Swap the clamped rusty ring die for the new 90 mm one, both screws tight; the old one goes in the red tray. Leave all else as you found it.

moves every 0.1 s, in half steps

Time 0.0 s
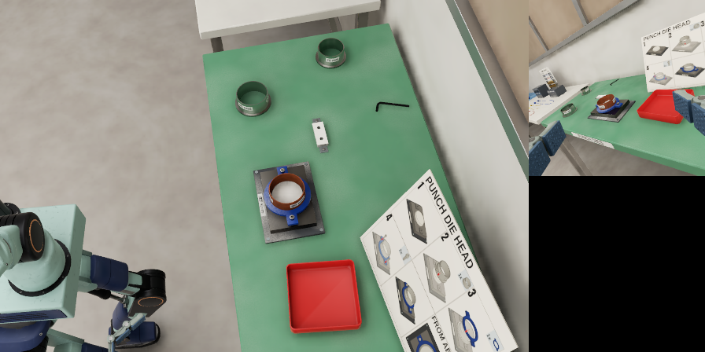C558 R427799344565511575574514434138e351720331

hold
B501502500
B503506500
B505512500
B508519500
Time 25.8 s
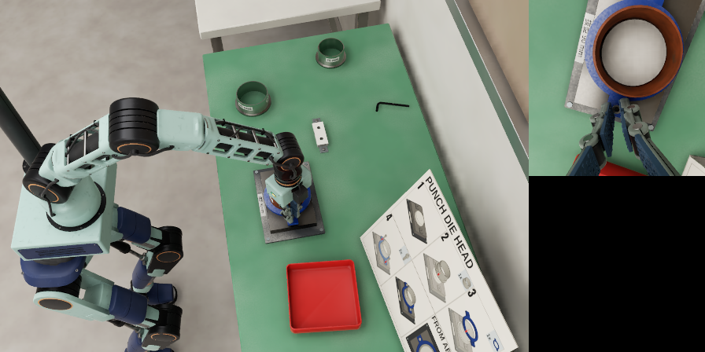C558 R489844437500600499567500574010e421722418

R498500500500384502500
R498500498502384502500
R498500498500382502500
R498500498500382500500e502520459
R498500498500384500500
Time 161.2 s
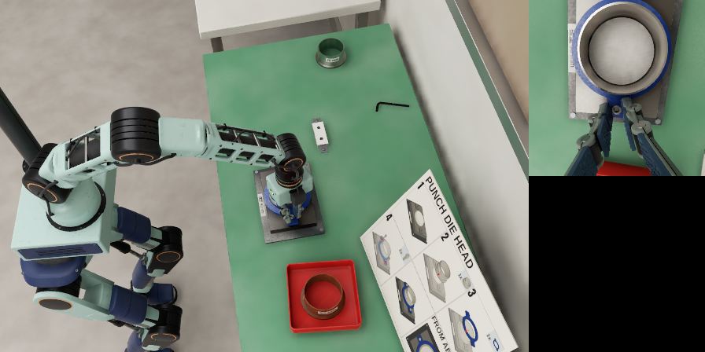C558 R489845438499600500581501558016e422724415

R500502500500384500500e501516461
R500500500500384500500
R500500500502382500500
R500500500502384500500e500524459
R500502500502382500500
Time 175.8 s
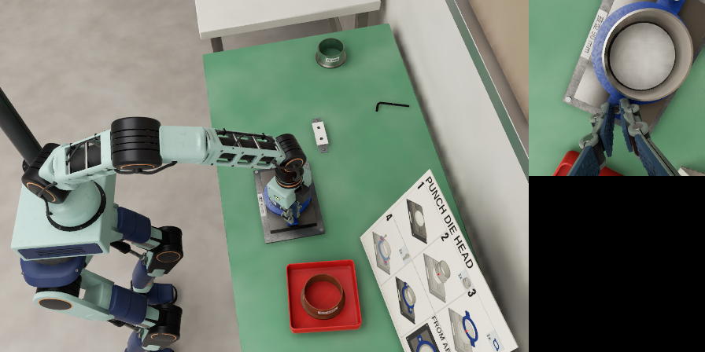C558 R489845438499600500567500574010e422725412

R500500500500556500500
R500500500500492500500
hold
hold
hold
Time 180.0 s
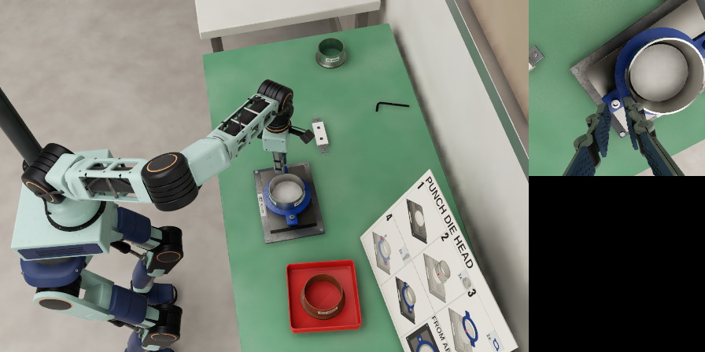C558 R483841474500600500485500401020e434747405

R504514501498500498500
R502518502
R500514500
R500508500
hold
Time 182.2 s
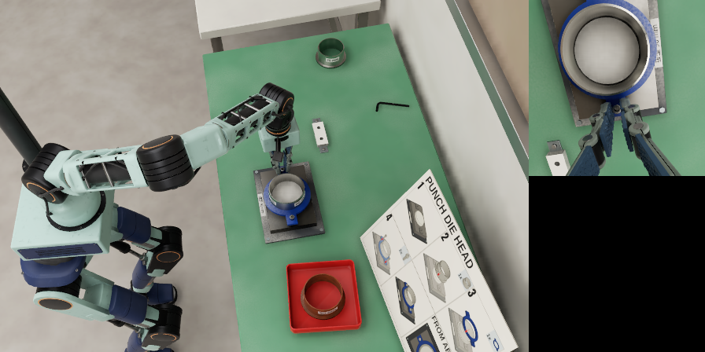C558 R483844474500600500401500485012e432739411

R500500498498616500500e491472526
R500500498498616500500
R500500498500616500500
R500500498500618498500e489472530
R498500500498616500500
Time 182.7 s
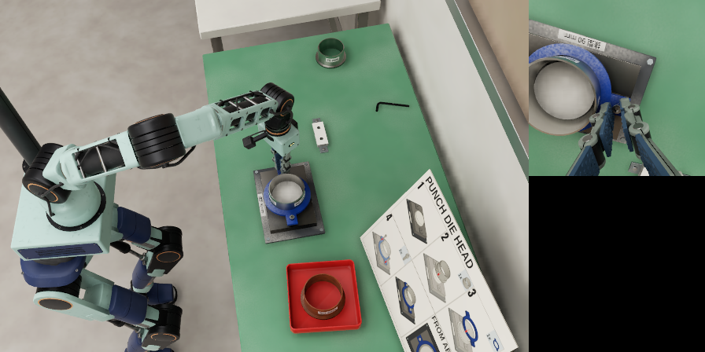C558 R483844474501600500443500583012e429731419

R498500500500618500500
R498500500500616500500e488478533
R498500500500618500500
R498500500500618500500
R498500500500616500500e490482534
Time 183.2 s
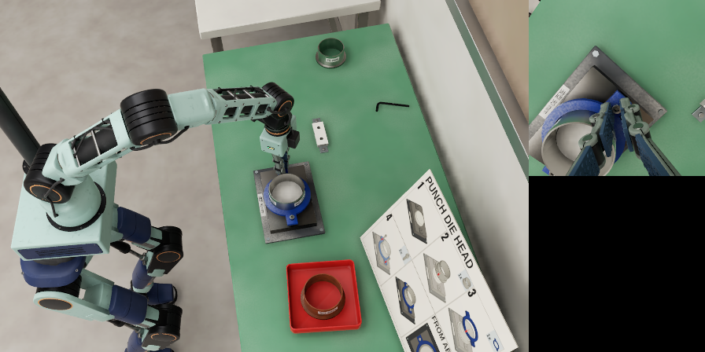C558 R483844474500600500550500587012e426725429

R498500500500616500500
R498500500500616500500
R498500500500616500500e488488535
R498500500500618500500
R498500500500616500500
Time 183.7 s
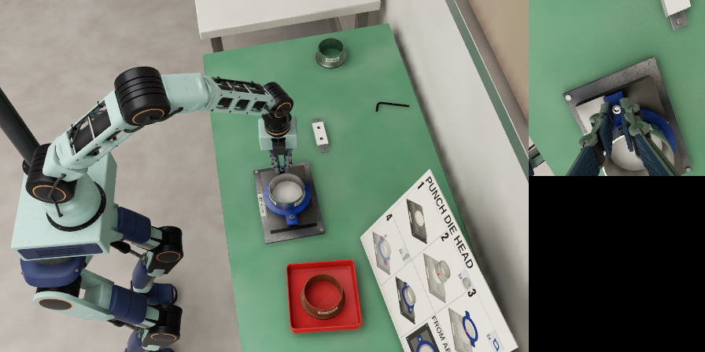C558 R483844474500600500600500493012e423721439

R498500500500612500500e490492534
R500500500498592500500
R500500500498562500510
R500500500500510500504
R500500500500460500500
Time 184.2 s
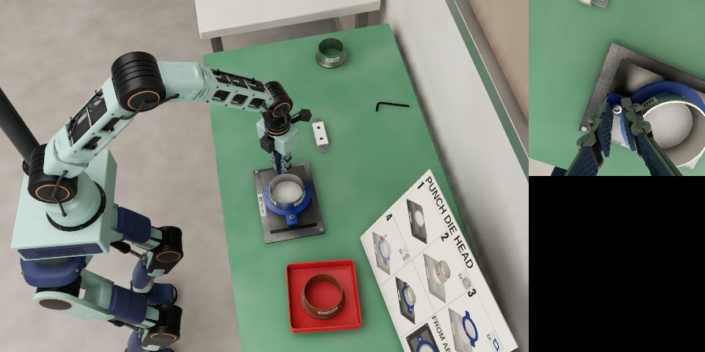C558 R483844474500600500574499433016e421720445

R500500498500420500500
R500500500500394500500
R500500500500384500500
R500500500500382500500
R500500500498384500500e513514463
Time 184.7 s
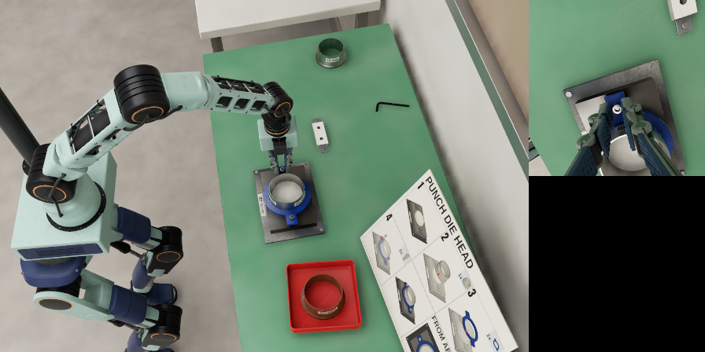C558 R483844474501600500598500521016e423721437

R500500500498382500500
R502500500500384502500
R500500502500384502500
R500500500500382500500e513520461
R500500500500386500500
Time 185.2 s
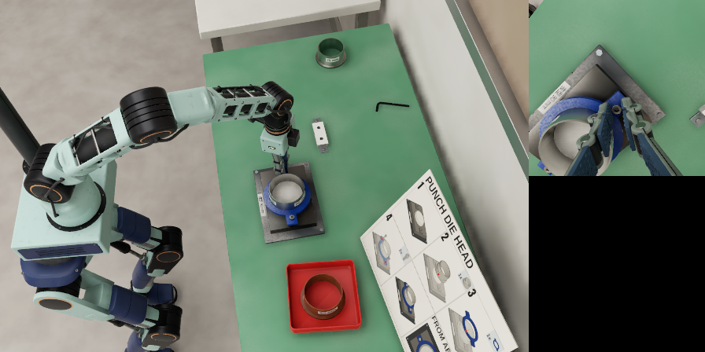C558 R483844474501600499523501597016e426726427

R500500498500384502500
R500502500500384502500e514526465
R502502500500380500500
R502502500500384500500e512528467
R500500502500384500500
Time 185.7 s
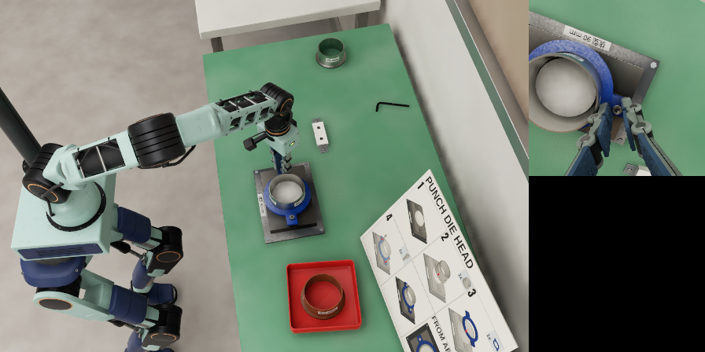C558 R483844474500600499422501562016e430733418

R500500500500384500500e511530471
R500500500498384500500
R500500500498384500500e511532473
R500500502500384502500
R500502500500384502500
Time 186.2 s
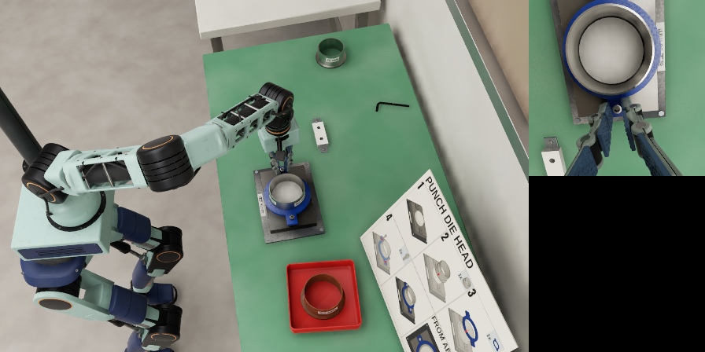C558 R483844474500600499410500457016e433741410

R500502500500384500500e508528478
R498500500500384500500
R500500500500408500500
R500502500500440500491e504518491
R500500500500490500500
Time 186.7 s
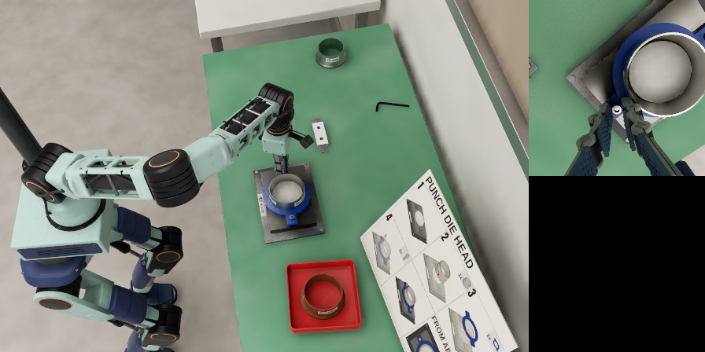C558 R483844474500600499479499402016e434747406

R500500500500540500500
R500500500500580500500e494480513
R500500500500606500500
R500500500500618500500e494472522
R500500500500616498500
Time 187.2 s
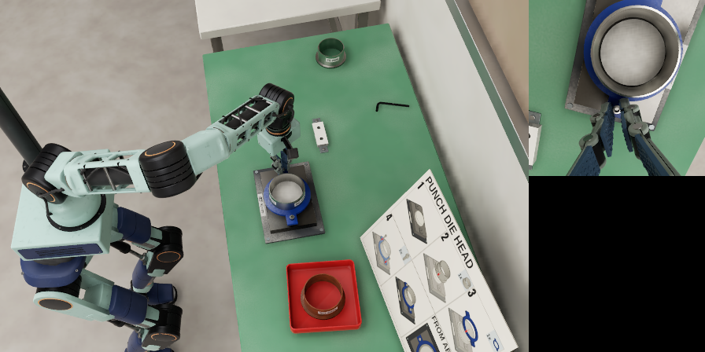C558 R483844474500600500417500444011e433742410

R500500500500616498500e492470522
R500500500500618500500
R500498500500620500500
R500498500500616500500e489474529
R500498500500616500500
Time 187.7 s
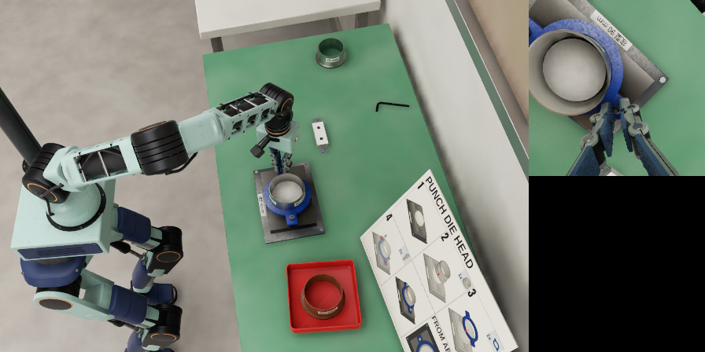C558 R483844474501600500409501541010e430734417

R500498500500616500500
R500498500500618500500e489474530
R500498500500616500500
R500498500500616500500
R498498500500618500500e488478533
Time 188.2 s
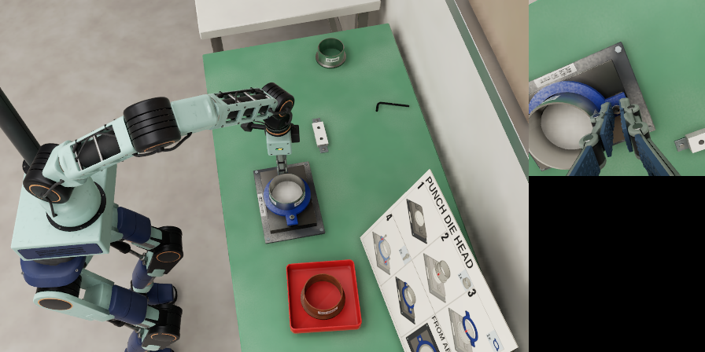C558 R483844474500600500497500600010e427727426

R498498500500614500500
R498498500500616500500
R498498500500618500500e488484535
R498498500498618500500
R498498500500618500500
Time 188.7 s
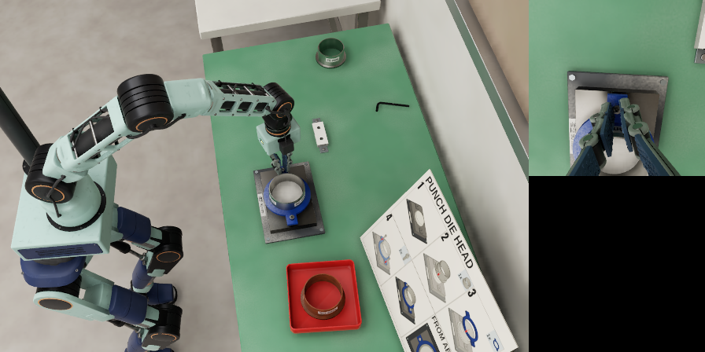C558 R483845474500600500593500536010e424722436

R498498500500614498500e488488533
R498498500498618500500
R498498500500614500500
R498498500500594500500
R498498500498564500500
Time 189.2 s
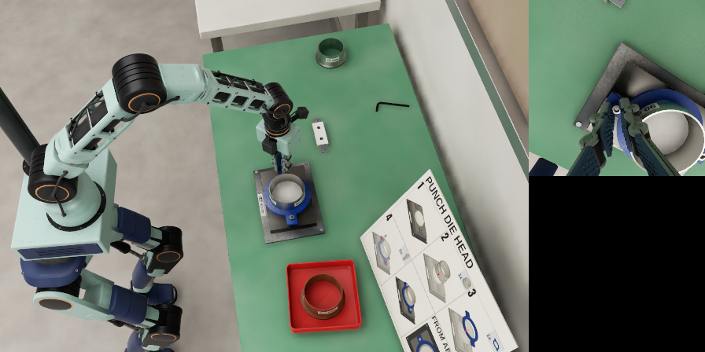C558 R483845474500600500578500438011e421720445

R500498500498534500500
hold
hold
hold
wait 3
R498496498
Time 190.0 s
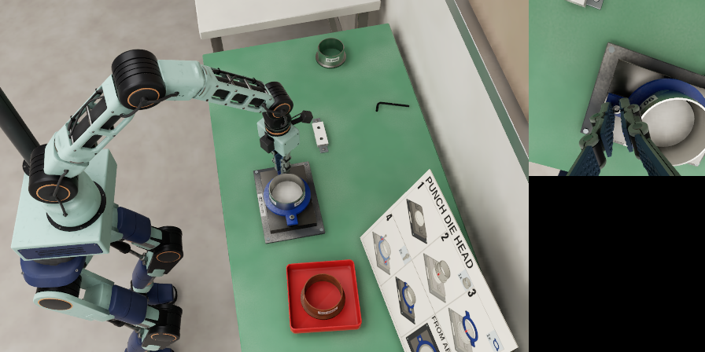C558 R483845474500600499568499427010e421720447

hold
hold
R500496498500476500510
R500496498500446500505
R500498500500418500500
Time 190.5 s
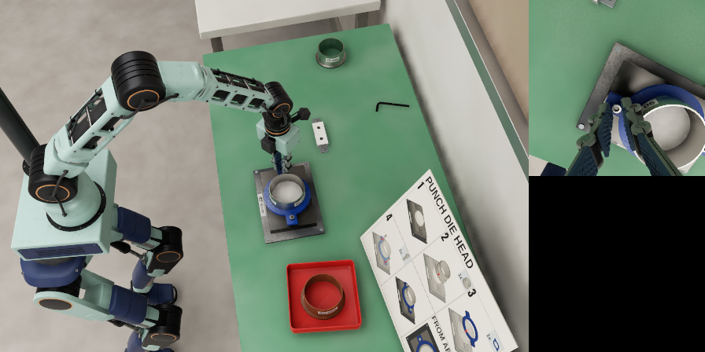C558 R483844474500600499581499442020e421720445

R498502500500394500500
R500502500500386500500
R500500500500384500500e513512461
R500500500498384500500
R500500500498382500500
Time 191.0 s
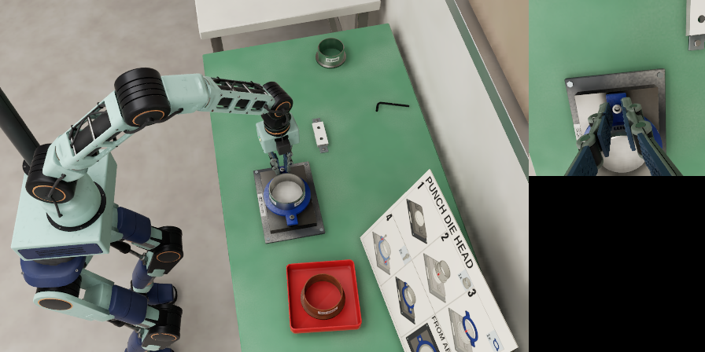C558 R483844474501600499590500543016e423722436

R500500500500382502500e515518461
R502500500500384502500
R502500500500382502500
R500500502500382500500e513520461
R500502498500382500500
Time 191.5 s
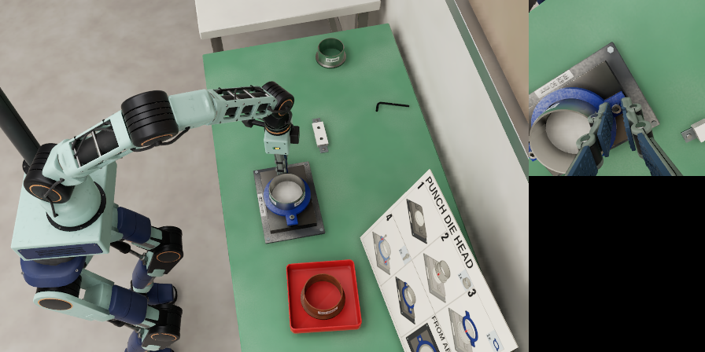C558 R483844474500600499500501600016e427727426

R500502498500384500500
R502500500500384500500e512526465
R509500502500382500500
R502502502498384502500
R500500500500384502500e512532469
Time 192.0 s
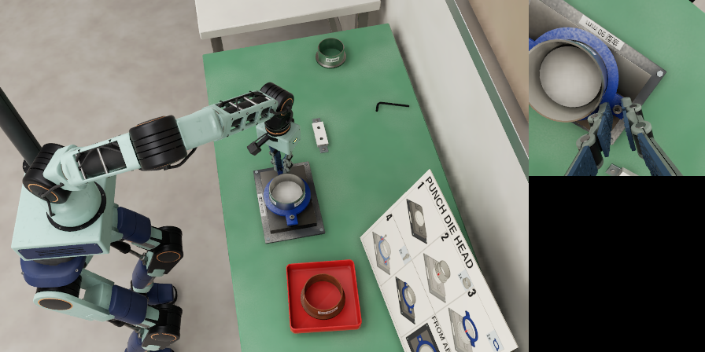C558 R483844474500600499416501554016e430733417

R500500500500384500500
R500502500500382500500e511532471
R498500502500382500500
R500502500500382500500
R500500500500384500500e510532478
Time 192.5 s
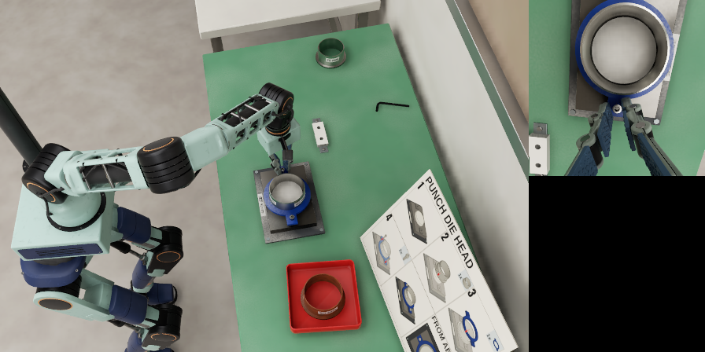C558 R483844474500600500415500448016e433741410

R500500500500386500500
R500500500500408500500
R498500500498438500491
R500502500498490500500e502506500
R500500502500540500500
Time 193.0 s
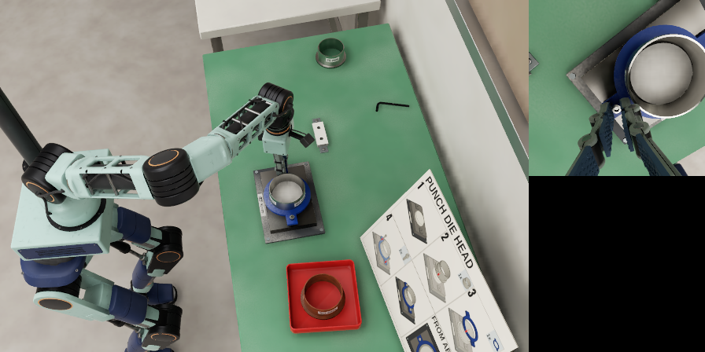C558 R483844474500600499476499403011e434747407

R500500500500582500500
R500500500500608500500e493474516
R500500500500614500500
R500500500500618498500e492470520
R500500500500620498500
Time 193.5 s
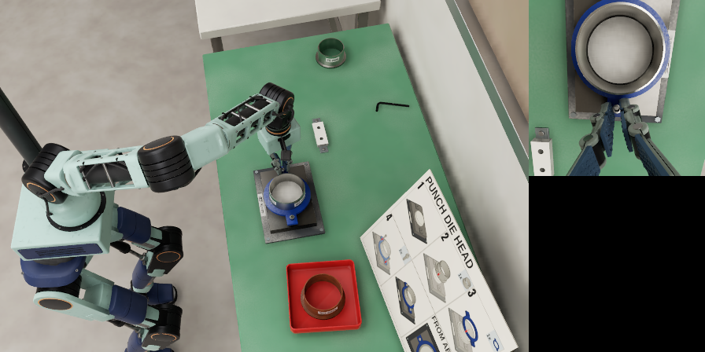C558 R483844474500600499407500464011e432740411

R500500498500618500500
R500500498500614500500e491474526
R500500498500616500500
R500500498500620500500
R500500498500618500500e489474530
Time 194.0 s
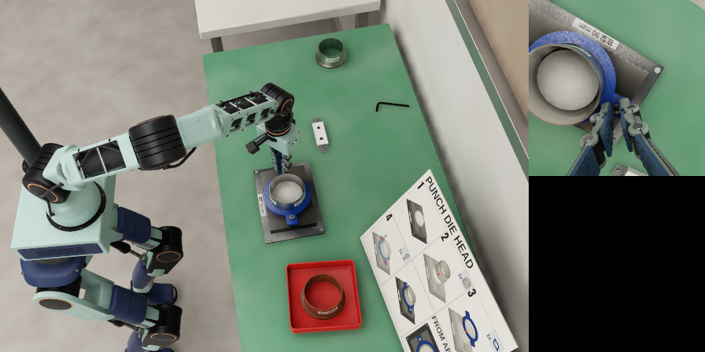C558 R483844474500600500427500569010e429732419

R498500498498616500500
R498500500498616500500
R498500500500618500500e488480533
R498500500500618500500
R498500500500616500500
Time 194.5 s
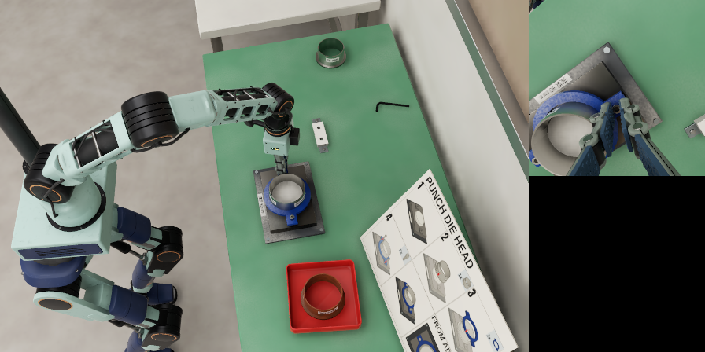C558 R483844474500600500518500598010e426726428

R498500500500618500500e488482535
R498500500500618500500
R498500500500616500500
R498500500498616500500e489488537
R498500500498618500500
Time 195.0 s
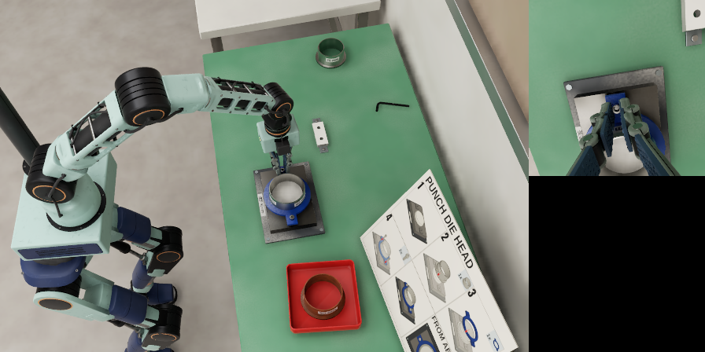C558 R483844474500600500596500526010e423722438

R498500500500618500500
R498500500500610500500
R498500500500590500500e493494526
R498500500498562500510
R500500500498510500505
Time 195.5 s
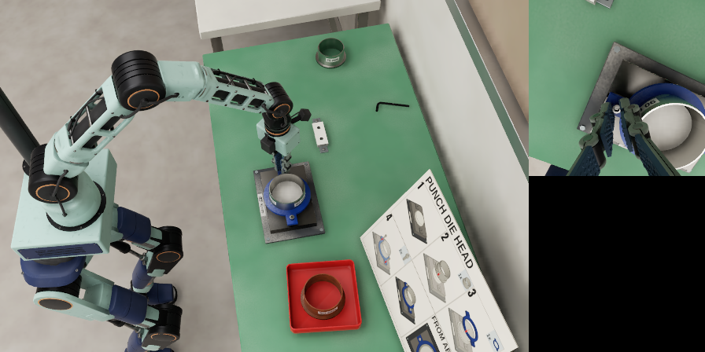C558 R483844474500600500575500434011e421720446

R500500500500460500500
R500500498500418500500
R500500498500394500500
R500500502500384500500
R502500502500384500500
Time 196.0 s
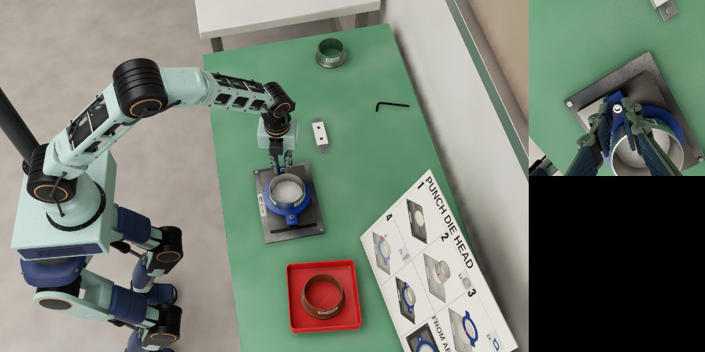C558 R483844474500600499600500500016e422721441

R502500500500382500500
R500500500500382500500e515516459
R500500500500384502500
R500500500500384502500
R500500500500382500500
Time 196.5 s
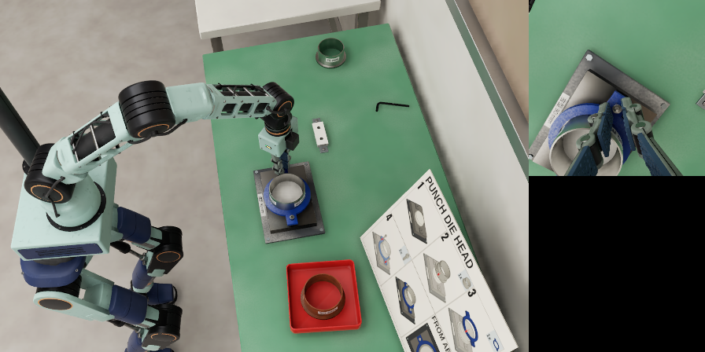C558 R483844474500600500553500585016e425724431

R500500500500384500500e511520463
R500500500500386500500
R502500500500386500500
R500502500498384500500e514526465
R504502499500384500500
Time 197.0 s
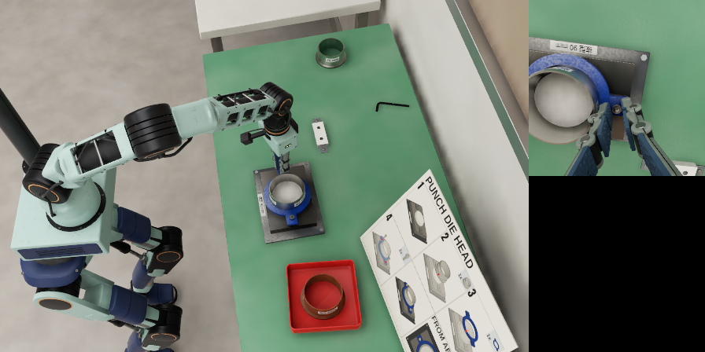C558 R483844474501600499438501579016e429730421

R500502500500382502500
R498500500500384500500
R500500502500384500500e511530471
R500500500498382500500
R500502500498384500500e511532473
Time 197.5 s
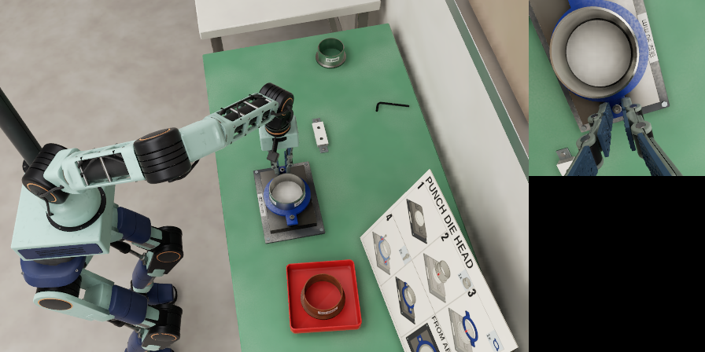C558 R483844474500600499402500478016e432738413

R500502500500384500500
R500500500500384502500
R500500500500388502500e508530480
R500500500500406500500
R500502500500434500500
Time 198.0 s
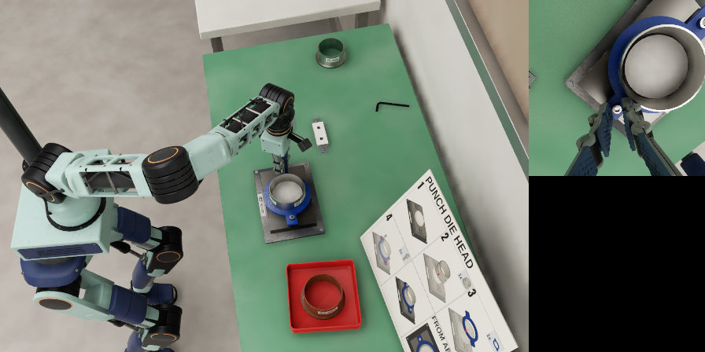C558 R484844474500600499469500405016e434746407

R498500500500466500500
R500500500
hold
R500500502500500500500
hold
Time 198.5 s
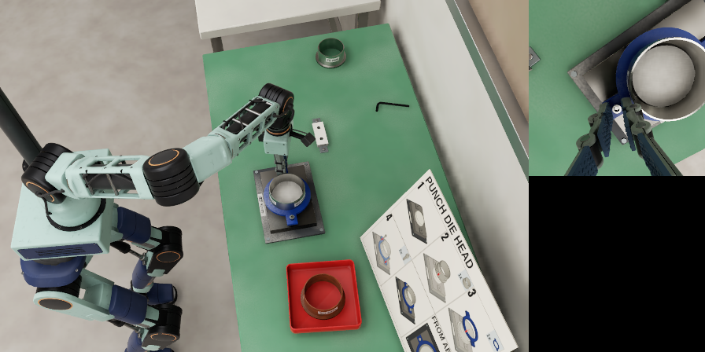C558 R483844474500600499484499401016e434746407

R500500500500504500491
R500500500500526500500e498498500
R500500500500552500500
R500500500500582500500
R500500500500606500500e493474518
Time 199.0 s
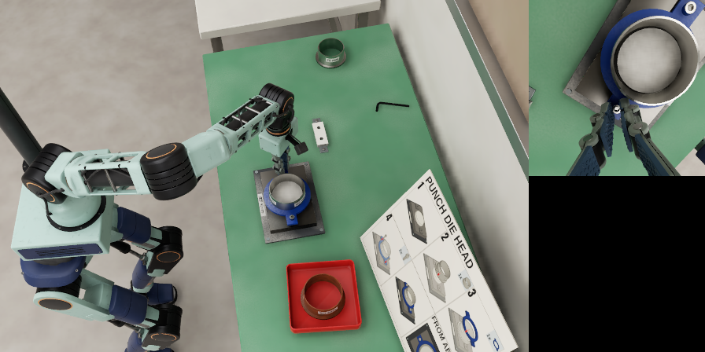C558 R483844474500600500440500420011e433744409

R500500500500612498500
R500500500500618498500e492472522
R500500500500618500500
R500500500500616500500
R500500500500620500500e491472528
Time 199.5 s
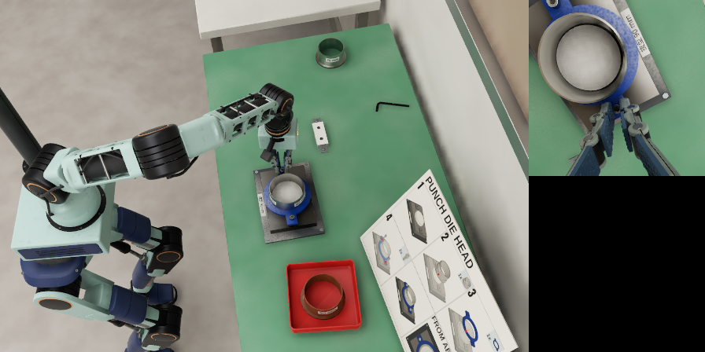C558 R483844474500600500402501518010e431736415

R500500500500616500500
R500500500500618500500
R500500500500616500500
R500500500500618500500e490478532
R500500500500616500500
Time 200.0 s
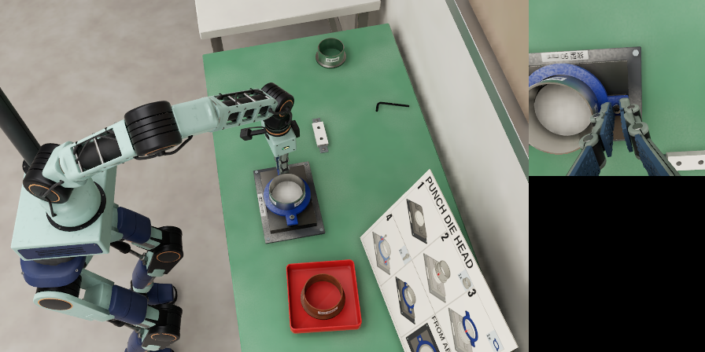C558 R483845474500600500464500593010e428729423

R500500500500616500500
R500500500500616500500e490480534
R498500500500618500500
R498500500500618500500
R498500500498616500500e488486535
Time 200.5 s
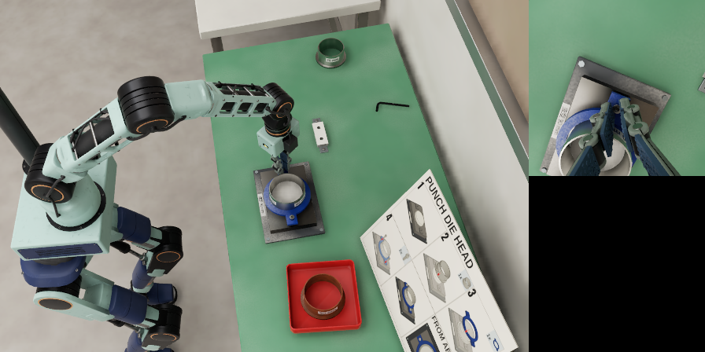C558 R483845474500600500576500565010e425723433

R498500500498616500500
R498500500500616500500
R498500500500620500500
R498500500500616500500e488492535
R498500500500612500500
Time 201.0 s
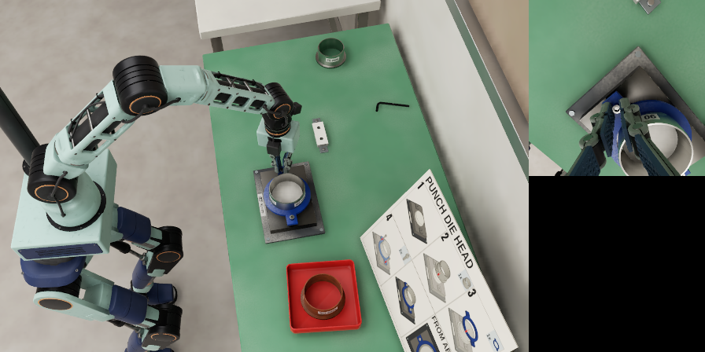C558 R483845474500600500595500470010e422720443

R498500500498590500500
R498500500498560500510
R498500498500510500505
R500500500500460500500
R502500500500420500500
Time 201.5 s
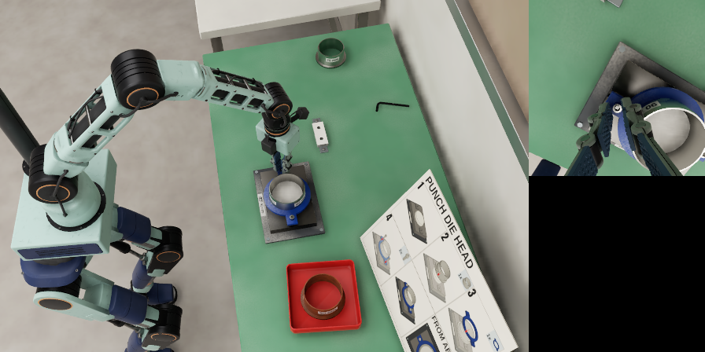C558 R483845474500600500586500449016e420720447

R500502500498394500500
R500500498498386500500
R500500500500384500500e513510459
R502500500500380500500
R502500500500384502500
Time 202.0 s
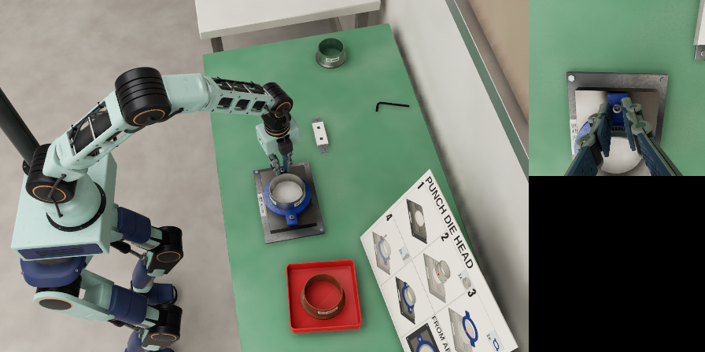C558 R483845474501600499585500553016e423722438

R500500502500384502500
R500500500500384500500e513516459
R500500500500384500500
R500500500500384502500
R500500500500382502500
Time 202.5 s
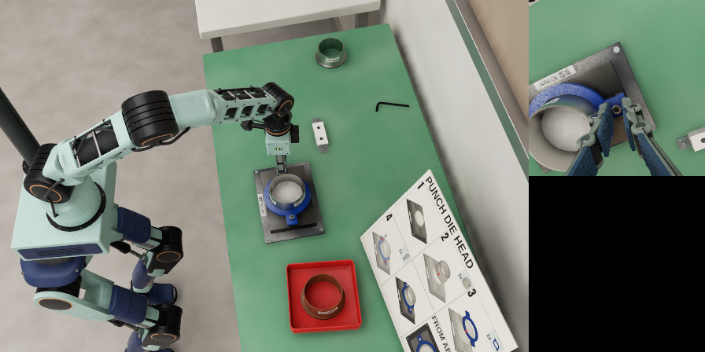C558 R483845474500600499489501599016e427726428

R500500500500384500500e511522463
R500502500500384500500
R502502500500384500500
R500500500500382500500e512528467
R498500500498384500500
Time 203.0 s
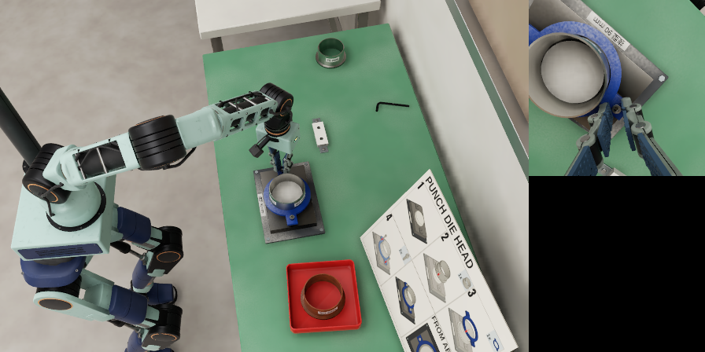C558 R483845474501600499406501533016e430733418

R500502500498382500500
R500500500500384502500e513532471
R500500500500386502500
R500502500500382500500e511532473
R500502502500382500500
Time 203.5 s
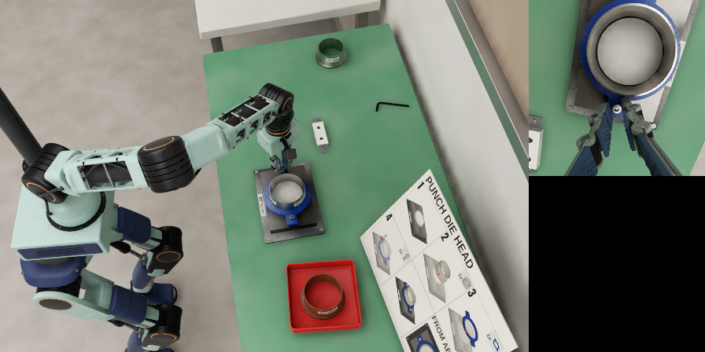C558 R483845474500600499429500430016e433741411

R500500500500386500500
R500500500500410500500e505524483
R498500500500436500484
R502500500500488500500
R500500500500540500500
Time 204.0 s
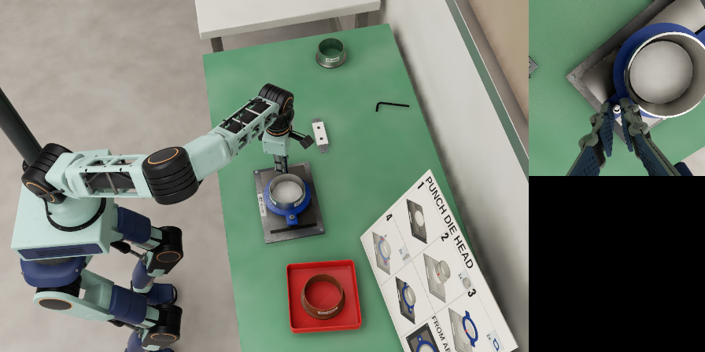C558 R483845474500600499471500404011e434746407

R500500500500580500500e496482513
R500500500500606500500
R500500500500616500500
R500500500500618500500e492472524
R500500500500618500500
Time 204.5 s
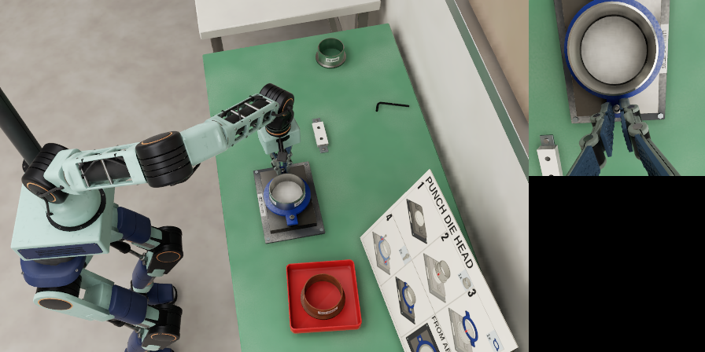C558 R483845474500600500404500474010e432739412

R500500500500618500500
R500500500500618500500e489472529
R500500500500618500500
R500500500498618500500e489474530
R500500500498616500500
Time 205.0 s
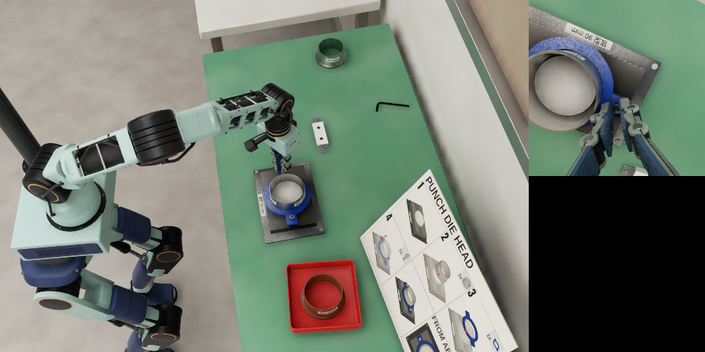C558 R483845474500600500435500576010e429731420

R500500500500616500500
R500500500500614498500e488478531
R500500500500616498500
R500500500500614500500
R500500500500592500500
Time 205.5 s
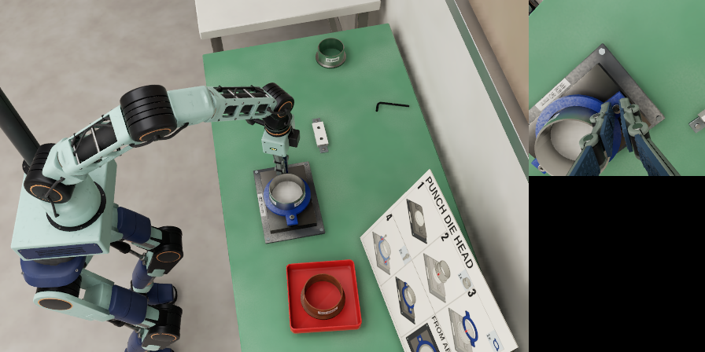C558 R483845474500600500536500593010e426725430

R500500500500566500500
R500500500500534500500
R500500500500510500500
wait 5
R500502500
hold
hold
